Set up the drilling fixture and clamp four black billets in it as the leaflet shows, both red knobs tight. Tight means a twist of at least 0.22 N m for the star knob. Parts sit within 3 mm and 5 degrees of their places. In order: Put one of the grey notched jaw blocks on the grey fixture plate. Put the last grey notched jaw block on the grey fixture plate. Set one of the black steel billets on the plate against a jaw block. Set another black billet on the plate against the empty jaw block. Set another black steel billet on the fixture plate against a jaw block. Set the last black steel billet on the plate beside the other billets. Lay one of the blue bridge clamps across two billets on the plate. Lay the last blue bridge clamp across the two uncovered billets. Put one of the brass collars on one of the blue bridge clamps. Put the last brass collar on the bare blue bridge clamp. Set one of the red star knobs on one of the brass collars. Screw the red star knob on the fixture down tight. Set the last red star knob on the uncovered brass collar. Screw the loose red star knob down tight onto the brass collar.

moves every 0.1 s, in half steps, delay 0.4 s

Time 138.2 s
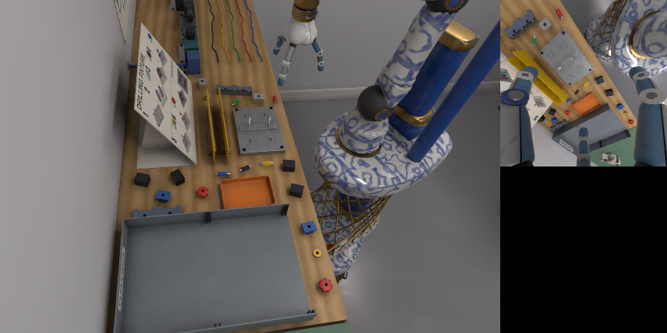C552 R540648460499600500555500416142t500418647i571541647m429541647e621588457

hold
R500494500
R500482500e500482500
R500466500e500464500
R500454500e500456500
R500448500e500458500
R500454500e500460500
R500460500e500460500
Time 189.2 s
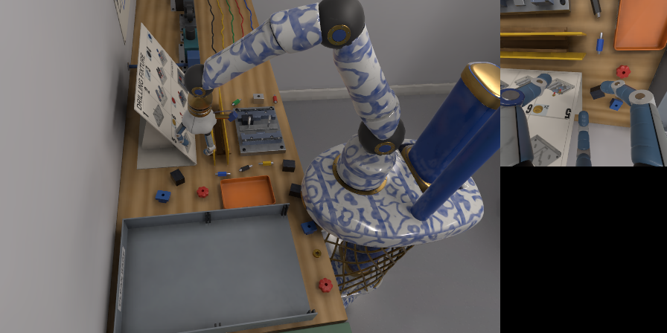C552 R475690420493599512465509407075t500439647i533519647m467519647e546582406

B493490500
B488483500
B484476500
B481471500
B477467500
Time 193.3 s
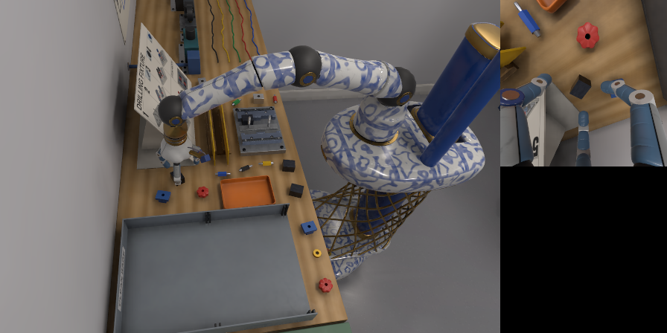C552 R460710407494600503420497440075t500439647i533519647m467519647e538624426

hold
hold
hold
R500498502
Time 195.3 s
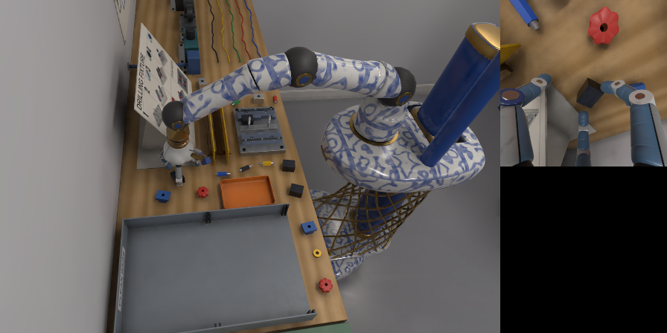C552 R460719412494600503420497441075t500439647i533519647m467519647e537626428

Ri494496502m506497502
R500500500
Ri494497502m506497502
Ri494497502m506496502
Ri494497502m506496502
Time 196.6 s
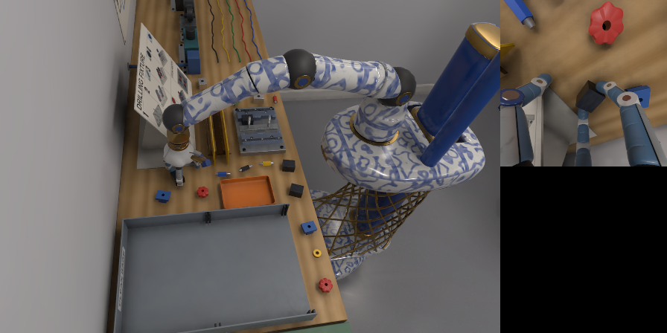C552 R460721412494600503420497441064t500439647i528515653m476512652e537627428

R502498500500500500500
R502492500
R502478500500502500500
R502462498
R506444497500504500500
R513428495498510500500
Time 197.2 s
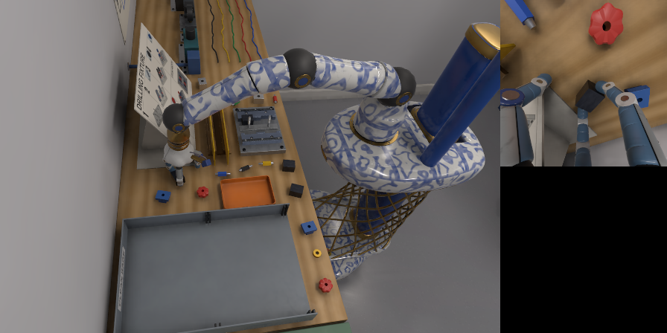C552 R460720412494600503420497441064t500439647i527514653m475512652e537626428

R521414494498516502500
R529408491498522500500
R541416492496532500500
R550430499496544500500
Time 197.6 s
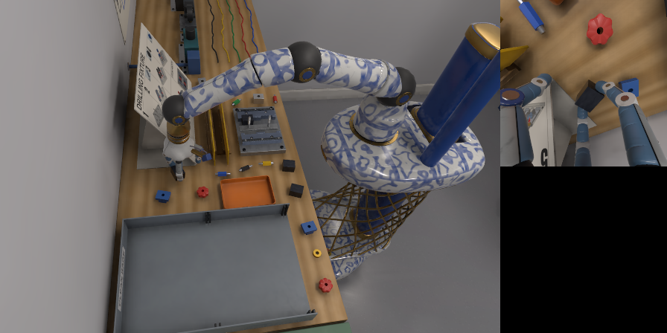C552 R461709411494600502417496444064t500439647i527514653m475512652e540619428

R559448514494554499500
R564464527492560499500
R568480543492568499500
R572492558492574499500
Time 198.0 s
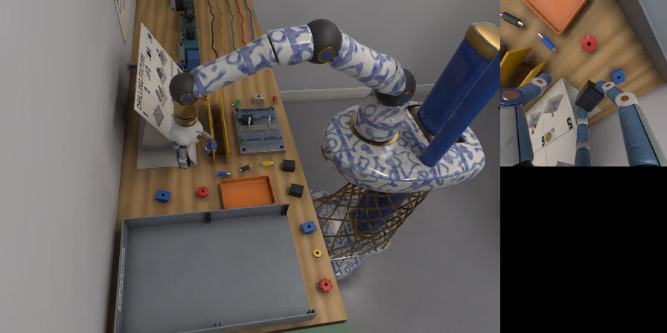C552 R470692411493600501406494466064t500439647i527514653m475512652e549603428

R571498570492576497500
R568498578492578497500e549460515
R566500579492578497500
R566502579492576497500
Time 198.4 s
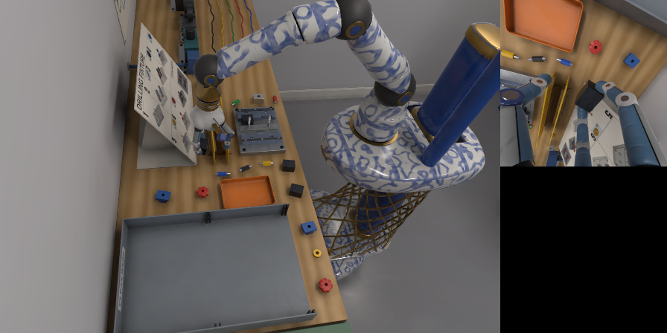C552 R484687420493600498402493516064t500439647i527514653m475512652e562589431

R564512579492572497500
R560524575492568495500
R554534564494562495500
R544544555496552496500
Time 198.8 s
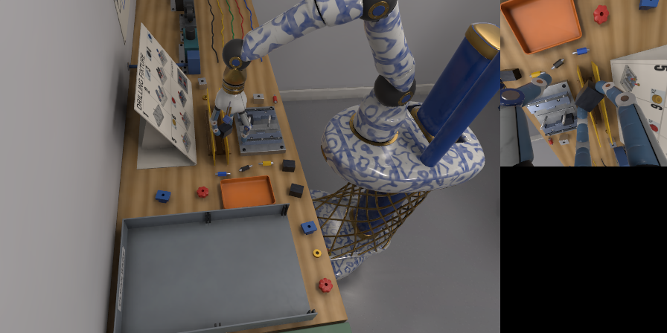C552 R499688437492600496428497569064t500439647i527514653m475512652e572581436

R536550542496540498500
R525550531498528498500
R516542518498516498500
R507532509500508500500
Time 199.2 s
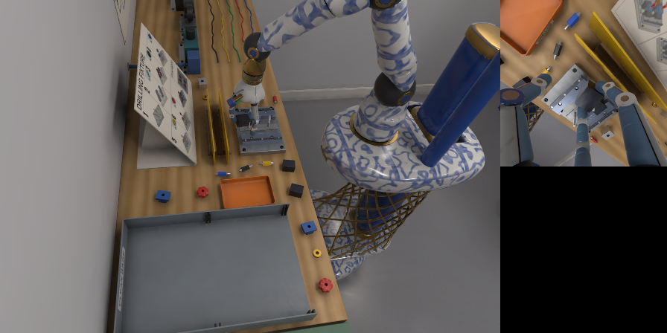C552 R511695452493600494467503594064t500439647i527514653m475512652e574579440

R504520504
R502510500
R500504500
hold
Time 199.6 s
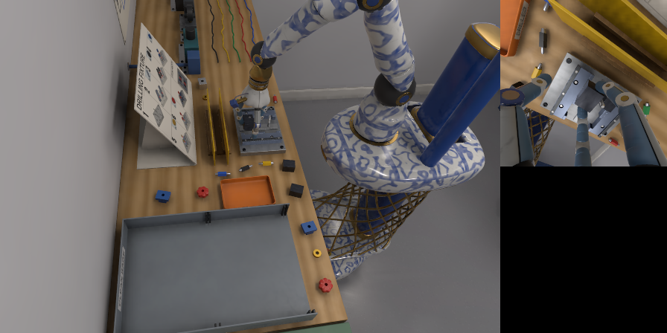C552 R515705456493600494482505598064t500439647i527514653m475512652e569582441

hold
hold
R504504504494498501500
R505508511487494505500
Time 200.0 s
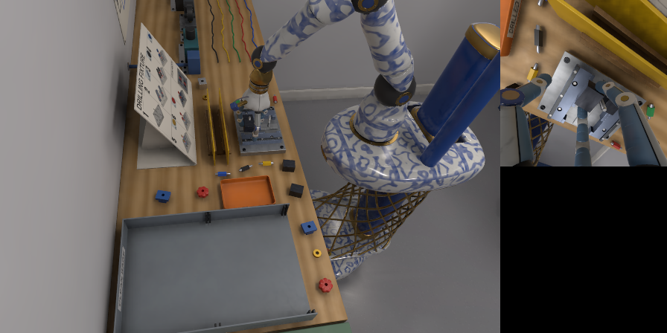C552 R515707457493600494482505598064t500439647i527514653m475512652e568582441

R506510515483494504500
R507508513485496504500
R505508507492496503500
R502506502
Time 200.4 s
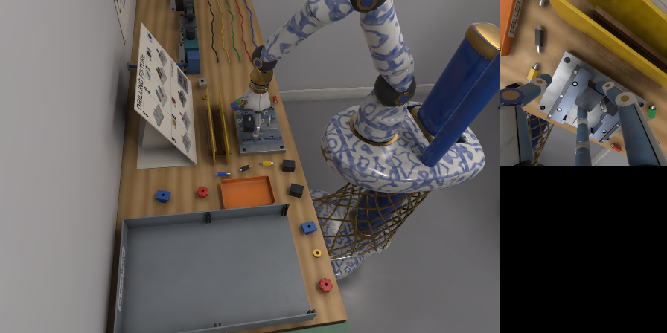C552 R515708457492599489480509598064t500439647i527514653m475512652e567582445

R502504500
R504504498
R502504498500502496500
R498506498501502492500
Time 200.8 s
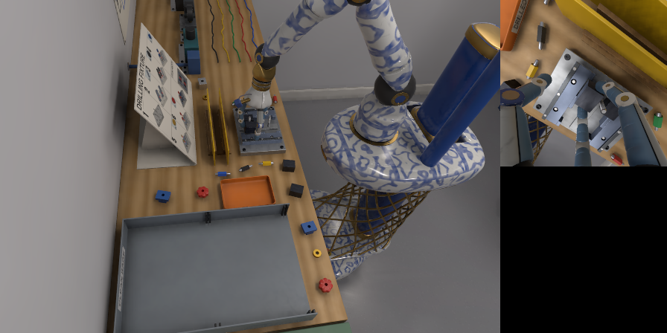C552 R516710459490598482477515596064t500439647i527514653m475512652e566583450

R496508496501500486500
R494510497504500482500
R494510497505500487500
R496510498505500492500
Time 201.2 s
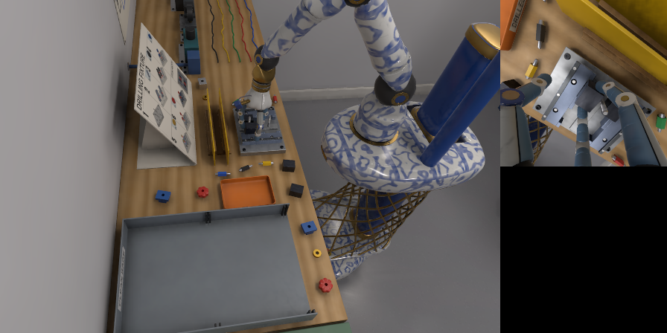C552 R516712458493598483478516596064t500439647i527515653m476512652e564584450

R498508500504500496500
R500506500506500499500
R500502500504500500500
hold
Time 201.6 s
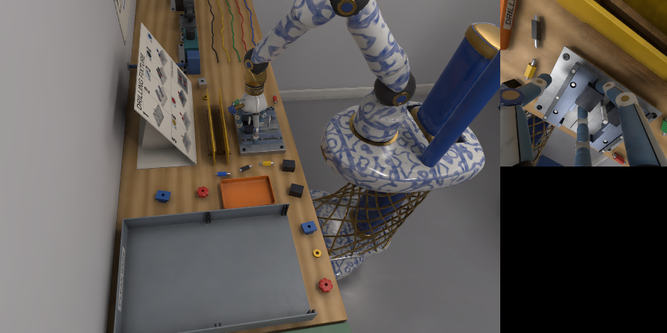C552 R515714458503599486480515597064t500439647i528515653m476512652e559588446

hold
Ri506504499m494504499
Rm495505499
Ri505505499m495505499
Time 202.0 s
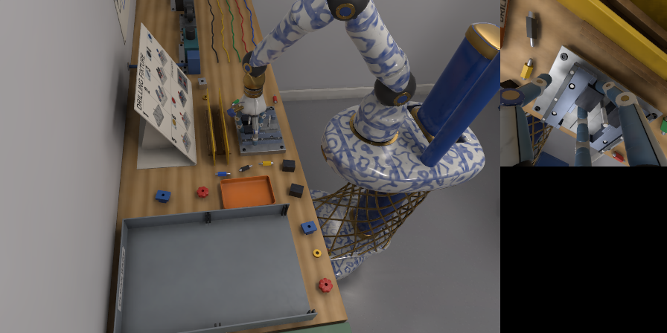C552 R515715458503599488480512597063t500439647i528514653m476511652e559589444

R500502500i504503498m495505498
Ri504503498m494504498
Ri503502498m496503498
Ri501501498m499501498
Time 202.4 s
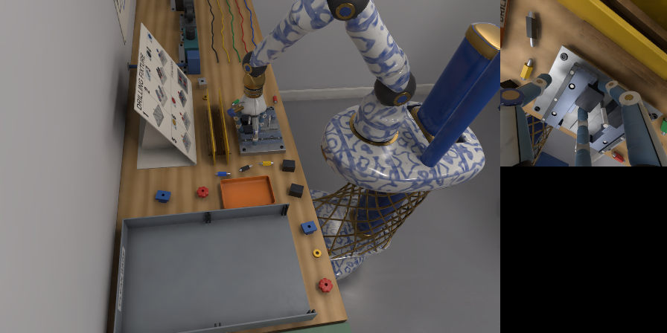C552 R515715458503599488480512597071t500439647i532518652m472515651e559589444

Ri499500498m500500498
Ri498499498
Ri498499498
hold
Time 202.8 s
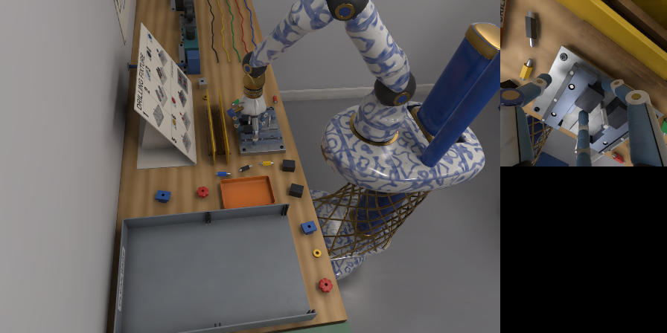C552 R515715458503599488480512597076t500439647i534520649m468519647e559589444

hold
R500494500
R500488500
R502480498
R505474494
R512466483500504500500
R519460470502506500500
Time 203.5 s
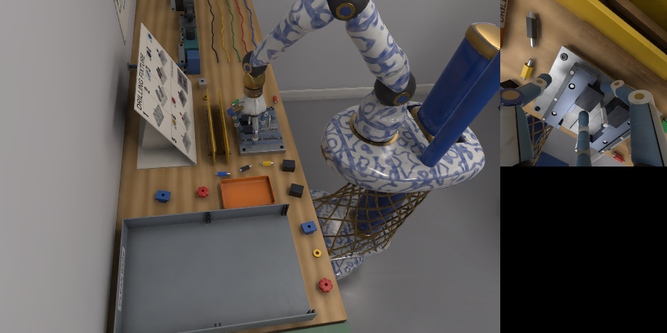C552 R515714458503599488480512597075t500439647i533519647m468519647e560588444

R531460451504510498500
R541466436504514498500
R551476419506516499500
R560484408506518499500
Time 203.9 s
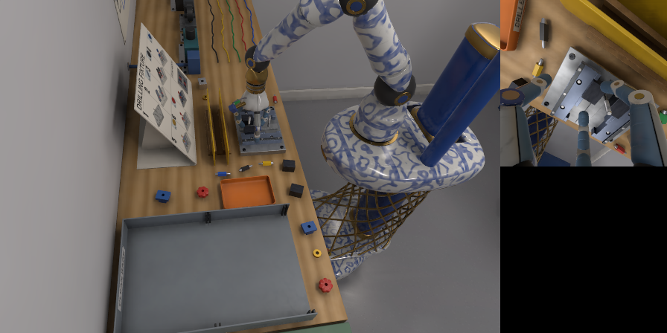C552 R518707454502599488482512598075t500439647i533519647m467519647e566584442

R565492398506522499500
R567498397506522499500
R565506396506522499500
R563514402504520498500
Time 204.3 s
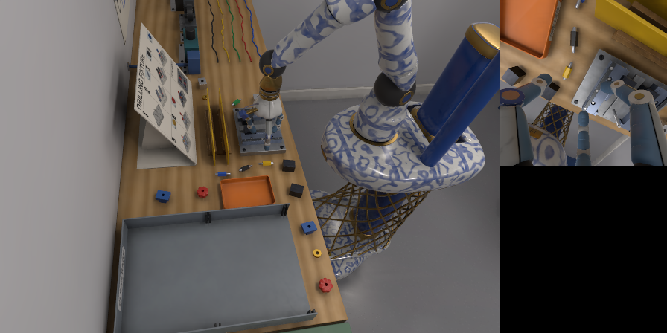C552 R529701437501600492494508600075t500439647i533519647m467519647e580577435

R557520414504518500500
R548526427504516500500
R536528443502512500500
R524526460500508500500
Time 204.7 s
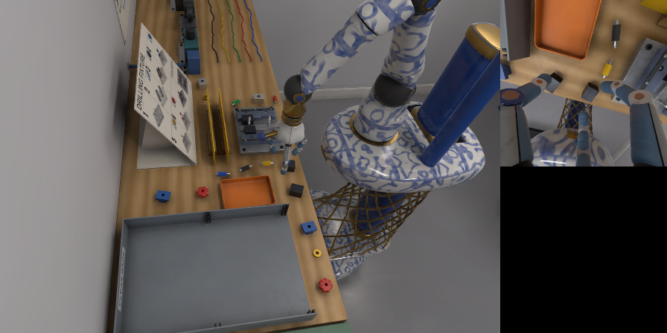C552 R544703415500600497510503599075t500439647i533519647m467519647e591575427

R514522477500506500500
R507516491
R502508496
hold
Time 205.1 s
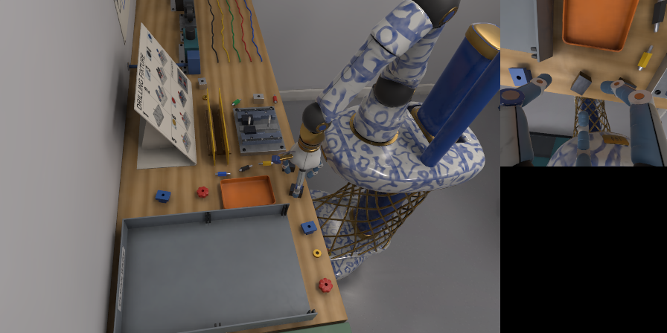C552 R552708403499600500519500598075t500439647i533519647m467519647e593576420

hold
R498504498
R496512498
R494520497
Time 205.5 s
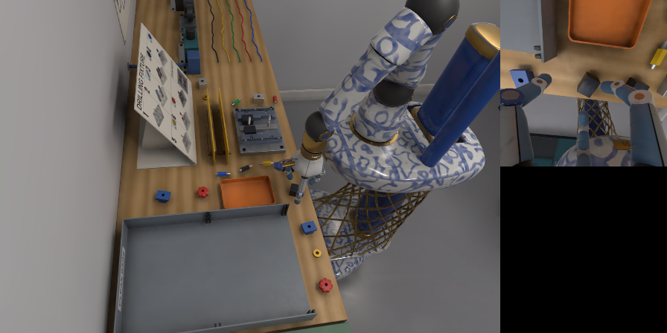C552 R553711401500600500521500598075t500439647i533519647m467519647e593578416

R494528495
R496532498
R500530500
R500522500
R500514500
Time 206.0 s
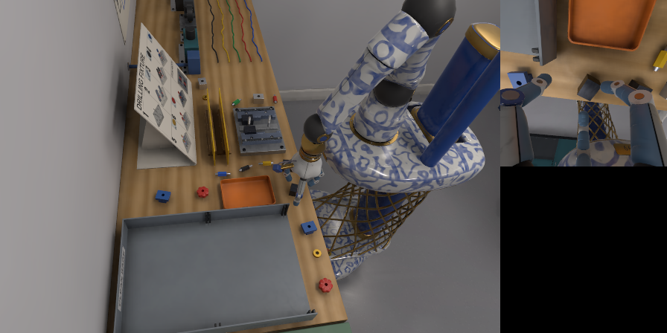C552 R552714401500600500521500598075t500439647i533519647m467519647e589581413

hold
hold
hold
Ri493496502m507496502
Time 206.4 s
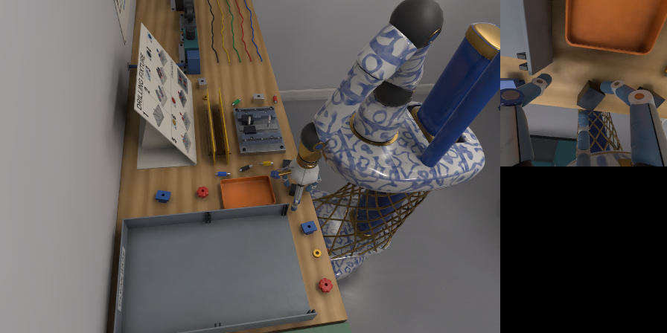C552 R552720400500600500521500598075t500439647i533519647m467519647e585584411

Ri494496502m506497502
Ri494496502m506497502
Ri494496502m506496502
Ri494497501m506496501
Ri493497501m506496501
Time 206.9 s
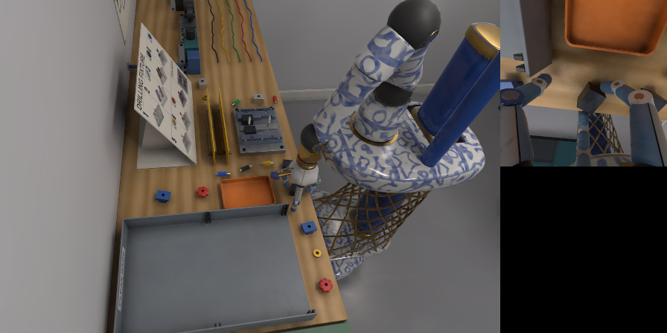C552 R552720400500600500521500598071t500439647i530517648m470517648e585584411

Ri492498501m507497501
Ri491498500m508498500
Rm509498499
R500502500
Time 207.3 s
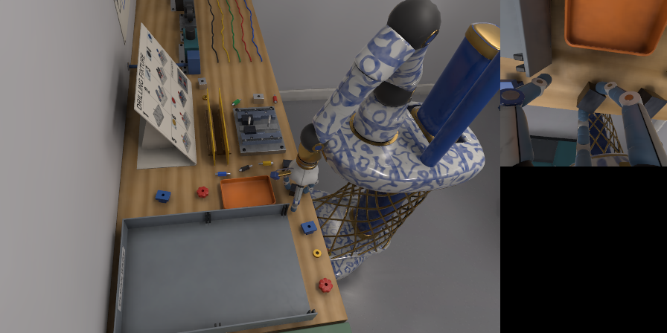C552 R552720400500600500521500598065t500439647i527514651m474514651e585584411

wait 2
R500498500
R500492500
R500480500
R500468504
R496460518500498500500
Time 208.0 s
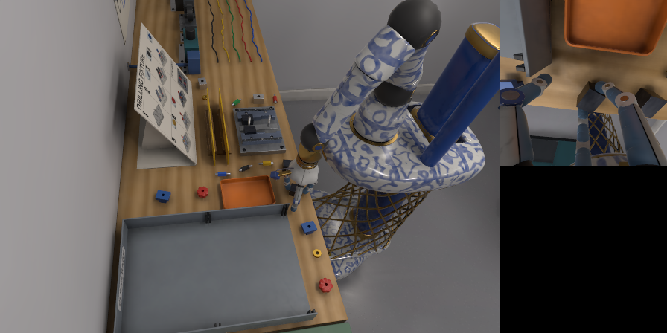C552 R552720400500600500521500598064t500439647i526514653m474513652e585584411

R491456531498496500500
R485454549498492502500
R481456566498488504500
R477464584497484506500
